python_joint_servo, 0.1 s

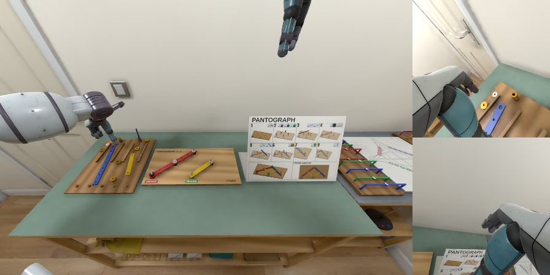R joints 138 29 -74 101 77 -105 74, 689 -14 528, 0 0 -100, 99 -11 0, 119, tips 21 -14 152, 30 130 154, 6 130 155. L joints 119 90 -103 106 52 -93 108, 546 721 103, -2 1 -100, -1 -100 -1, 78, tips 21 8 153, 21 -127 154, 8 -54 93. Torso joints 453. Base. Camera 210 30 570, 72 27 -63, 35 -94 0
right.servo_j([2.405, 0.510, -1.288, 1.768, 1.350, -1.827, 1.288])
right.gripper.move(0.119)
right.move_thumb(0.021, -0.014, 0.152)
right.move_index(0.030, 0.130, 0.154)
right.move_middle(0.006, 0.130, 0.155)
left.servo_j([2.084, 1.579, -1.803, 1.858, 0.899, -1.619, 1.879])
left.gripper.move(0.078)
left.move_thumb(0.021, 0.008, 0.153)
left.move_index(0.021, -0.127, 0.154)
left.move_middle(0.008, -0.054, 0.093)
torso.move(0.453)
base.move(0.000, 0.000, 0.000)

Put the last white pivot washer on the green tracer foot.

left.servo_j([2.088, 1.610, -1.784, 1.872, 0.876, -1.561, 1.774])
left.gripper.move(0.064)
left.move_thumb(0.021, -0.003, 0.153)
left.move_index(0.021, -0.116, 0.155)
